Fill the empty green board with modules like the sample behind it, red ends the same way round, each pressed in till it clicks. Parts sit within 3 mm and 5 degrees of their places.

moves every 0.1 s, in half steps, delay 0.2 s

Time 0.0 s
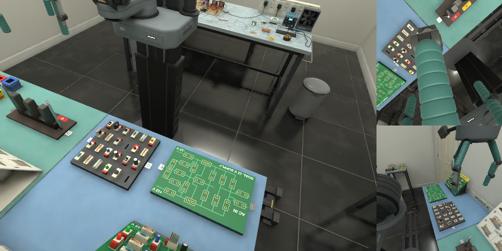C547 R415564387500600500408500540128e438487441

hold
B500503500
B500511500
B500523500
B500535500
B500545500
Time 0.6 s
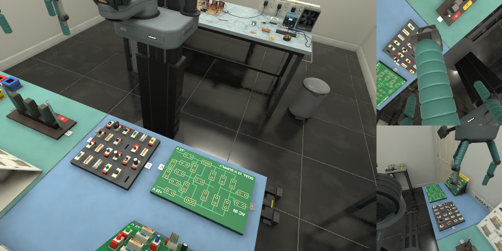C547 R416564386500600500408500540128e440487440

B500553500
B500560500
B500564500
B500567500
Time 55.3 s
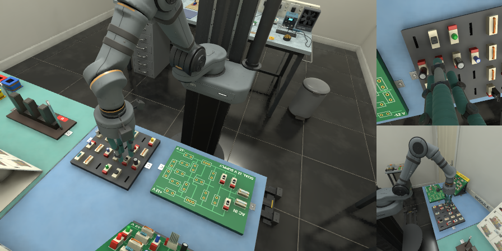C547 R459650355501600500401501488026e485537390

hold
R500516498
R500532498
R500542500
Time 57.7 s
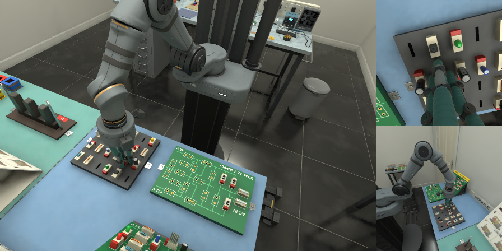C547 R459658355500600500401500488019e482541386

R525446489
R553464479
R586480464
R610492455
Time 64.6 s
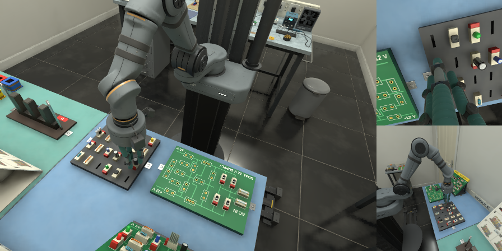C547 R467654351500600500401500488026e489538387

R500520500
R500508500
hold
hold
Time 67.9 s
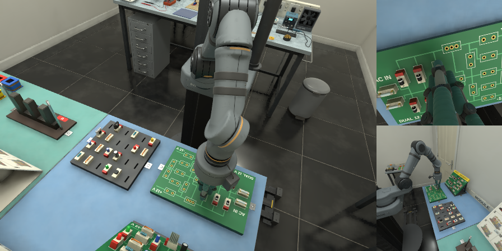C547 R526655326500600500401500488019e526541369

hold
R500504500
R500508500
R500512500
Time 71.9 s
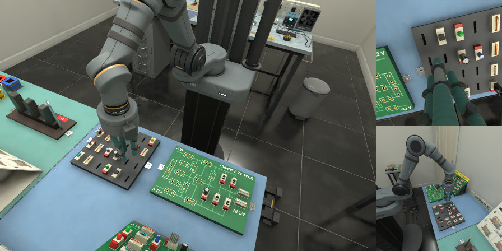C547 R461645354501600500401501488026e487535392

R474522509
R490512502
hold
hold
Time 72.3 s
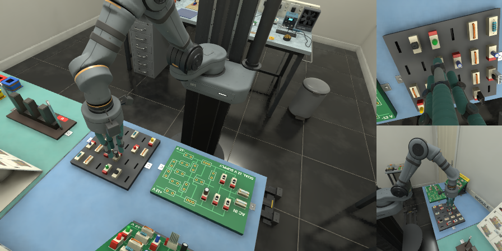C547 R450650359501600500401501488026e479538393

hold
hold
R500516500
R500532502
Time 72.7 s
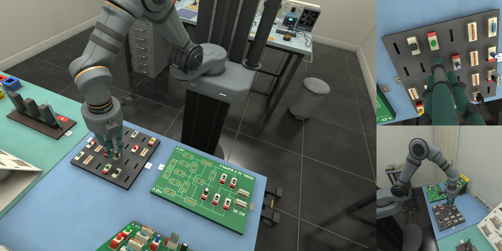C547 R450650359500600500401500488026e479538393

R500542500
R498542500
R500532500
R500518500
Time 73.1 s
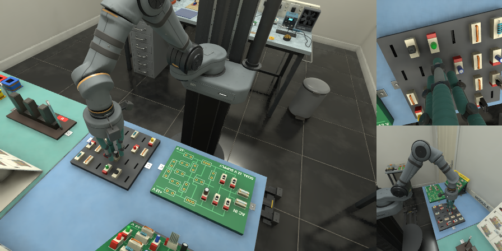C547 R450656359500600500401500488026e477540391

R500508500
hold
hold
R500498500500500500474
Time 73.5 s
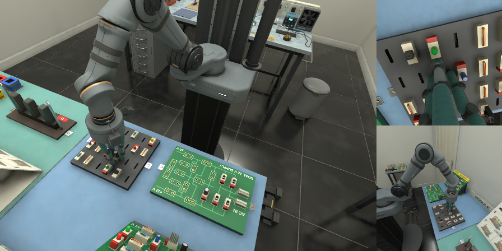C547 R450661359500600500401500488026e476543388

hold
hold
hold
hold
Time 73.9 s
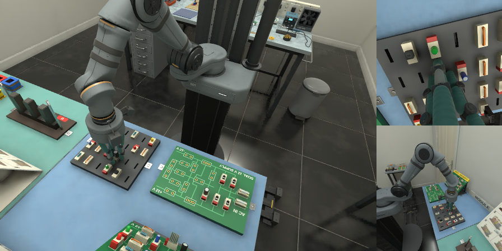C547 R450660359500600500401500488021e476543388

hold
hold
hold
hold
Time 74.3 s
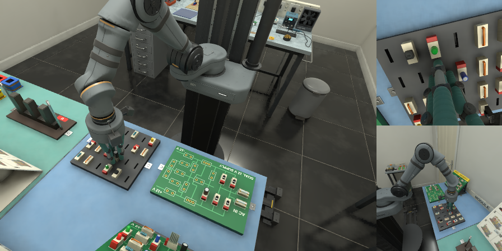C547 R450660359500600500401500488020e476543388

hold
R500484500
R502466500
R514454499500504500500
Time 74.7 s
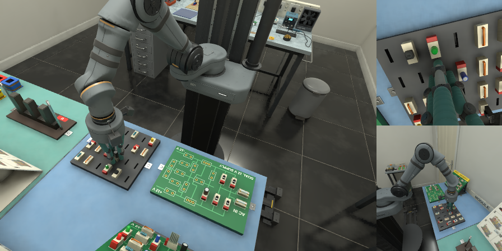C547 R450660359500600500401500488019e476543388

R534454496500512500500
R568464491502530500500
R594478488502548500500
R602492487502570500500e577480486
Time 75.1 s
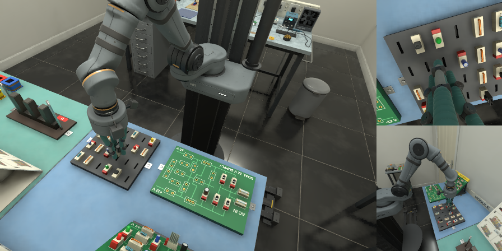C547 R455651358500600499400500495019e481538392

R598498489500586498500
R586500490500594498500
R572500491500594500500
R564500493502596500500
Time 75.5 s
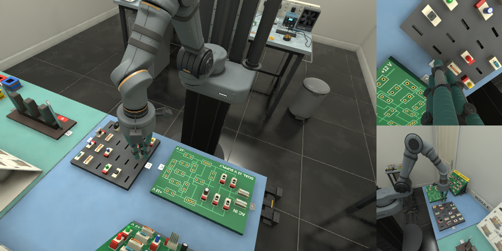C547 R476649355500600500412500547019e496533390

R558500491500594500500
R556500493500596500500
R556500493500596500500
R556500493500596500500
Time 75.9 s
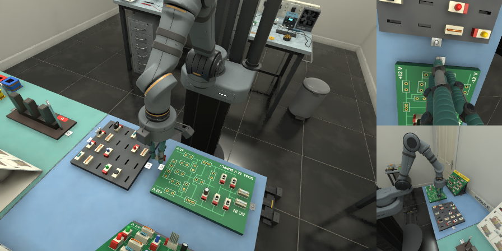C547 R489649354500600500463500593019e508532389

R556500493500594500500
R558500493500596500500
R562500491500596500500
R568500491500596500500
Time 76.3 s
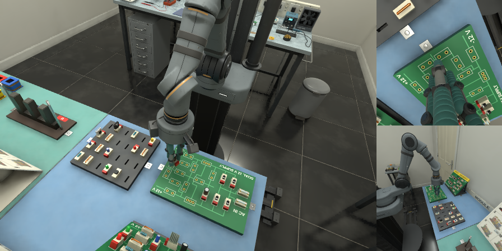C547 R501649352500600500532500595019e517531388

R576500490500594500500
R588502490500588500500
R596506487502578500500
R588514488502558500500
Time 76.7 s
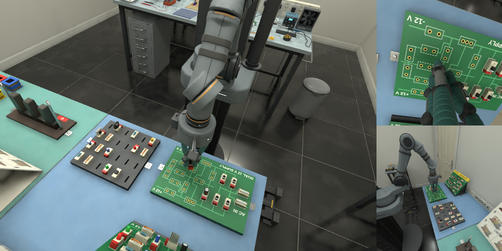C547 R517649350500600500586500552019e529531387

R570524493500538500500
R546528496498522498500
R526528499498512498500
R510518498
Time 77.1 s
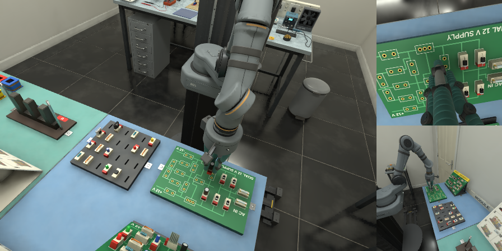C547 R534653348499600501599500516019e541533385

R502506500500502500500
R500500500
hold
hold
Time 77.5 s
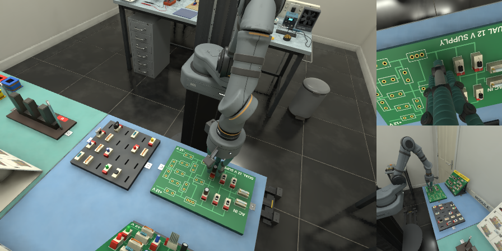C547 R536656348500600500599500512019e543535382

R500502500
R502506502
R502512502
R500516500
R500518498
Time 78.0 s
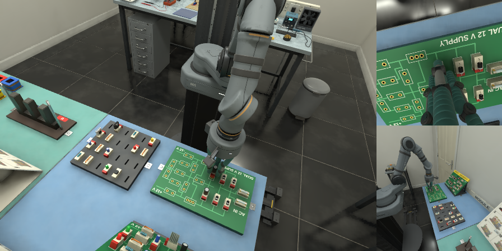C547 R536657348500600500599500512019e543535382

R500522500
R500524500
R500526500
R500522500
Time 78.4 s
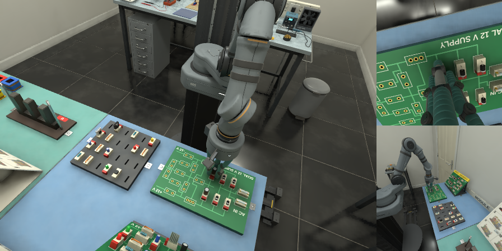C547 R536660348500600499599500512019e543536380

hold
R500512500
R500500500
R500498500
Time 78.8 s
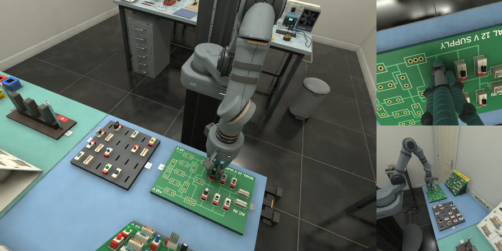C547 R536660348500600499599500512019e542537379

hold
hold
R500498500500500500510
R500498500500500500507
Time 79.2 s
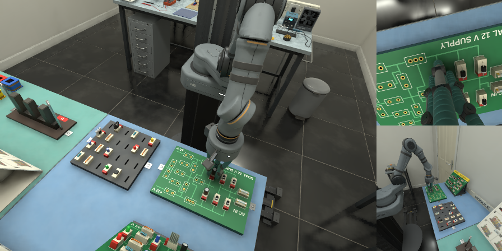C547 R536660348500600500599500512019e542537379

hold
hold
R500488500
R500466500
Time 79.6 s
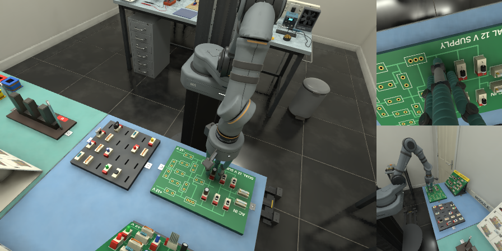C547 R536660348500600499599500512026e542536380

R500446500
R498434500
R480442507502500500500
R447462517
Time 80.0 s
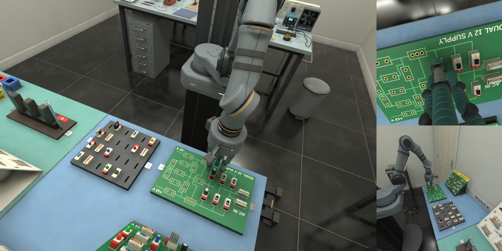C547 R536652348500600499599500512026e543533384

R413482526
R388494535
R376498540
R372500538
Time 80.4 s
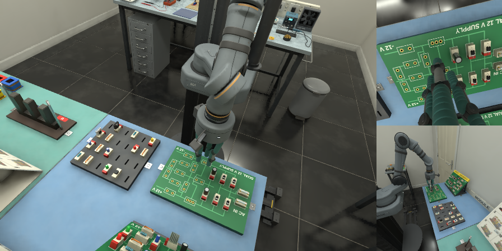C547 R523644352500600500599500512026e538530392

R374500538
R376500538
R386504535
R401512531
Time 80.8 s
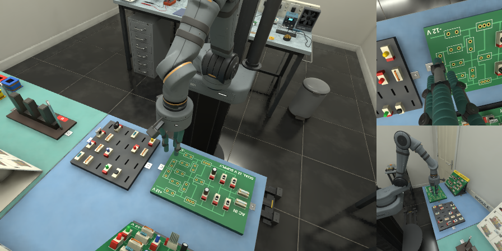C547 R496644360501600500599499512026e523529394

R425522524
R449530514
R472528509
hold
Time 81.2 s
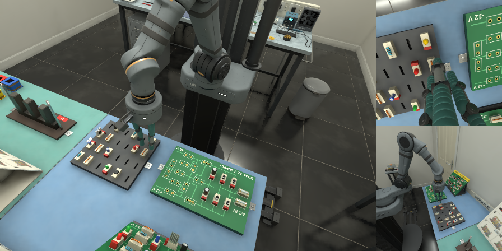C547 R477647367501600500599499512026e508531395

hold
hold
hold
R500516498
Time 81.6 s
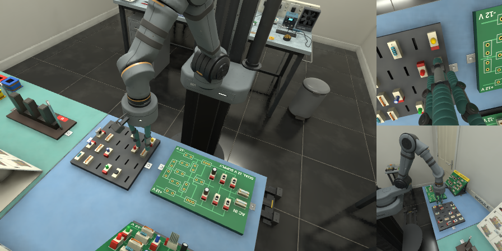C547 R474650367500600500599500512026e504532393

R500532498
R500542498
R500542500
R500532500
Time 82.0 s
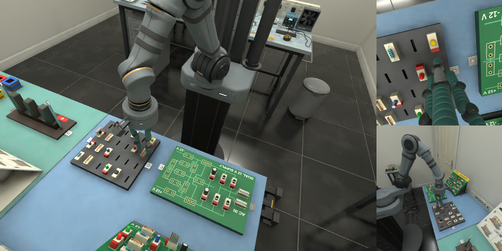C547 R474655367500600500599500512026e503534391

R500520500
hold
hold
hold
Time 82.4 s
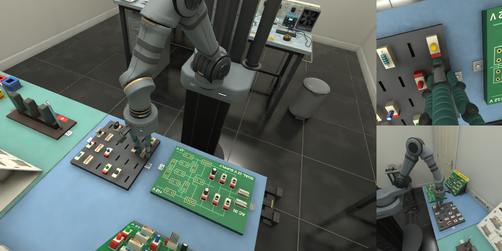C547 R474661367500600500599500512026e499537388

R500500500500500500474
hold
hold
hold
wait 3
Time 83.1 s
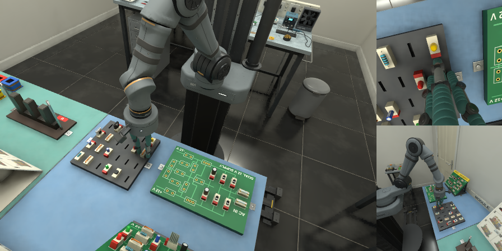C547 R474661367500600500599500512026e499537388

hold
hold
hold
hold
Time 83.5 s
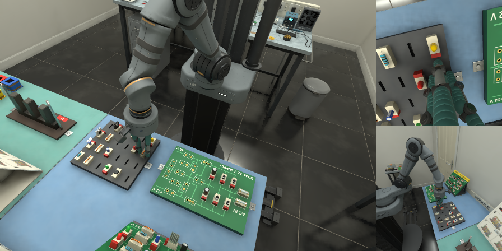C547 R474661367500600500599500512020e499537388

hold
hold
hold
R502482500
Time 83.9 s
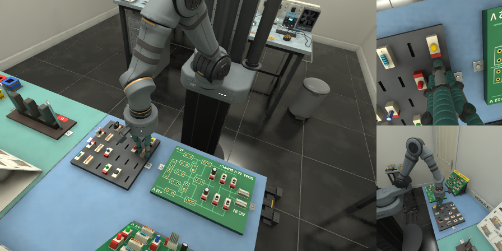C547 R474661367500600500599500512019e499537388

R504462500
R514452493500496500500
R529456483500490500500
R559472467500468500500
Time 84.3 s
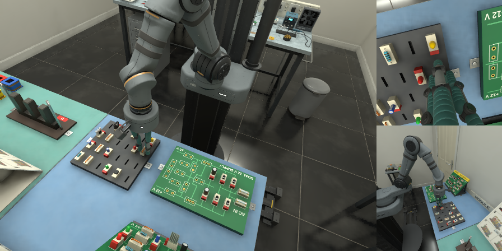C547 R475655367500600500599500512019e501535390

R584488454500444500500
R590496452500422500500
R580498456500406498500
R568500463500400498500
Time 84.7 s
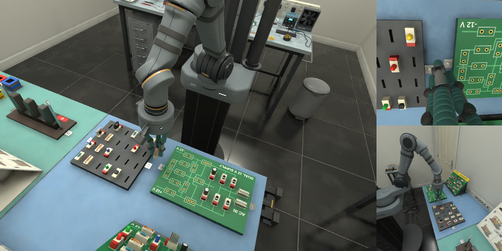C547 R489650359499600500591501541019e512532390

R564502465500400498500
R570502461500402498500
R578504458500406498500
R576510458500426498500
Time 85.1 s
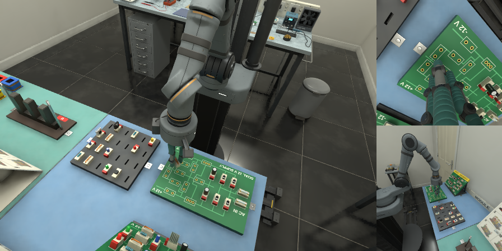C547 R504650351499600501540500592019e520532387

R568518463498450498500
R549526474498472498500
R529528485498486498500
R512518493
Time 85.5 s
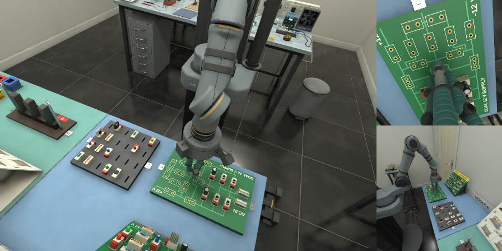C547 R519653343500600501492499600019e527534380

hold
R500500500
hold
hold
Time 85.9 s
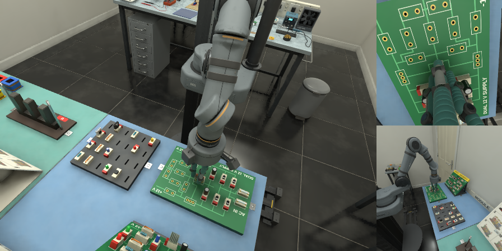C547 R522656341500600500488500599019e529536377

R500502500500498500500
R500506500500496500500
R500512500
R500516500
R500520500
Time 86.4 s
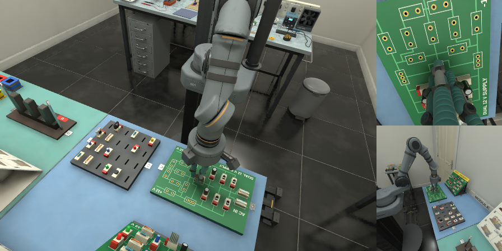C547 R522657341500600500487500599019e529536377

R500522500
R500526500
R500528500
R500530500
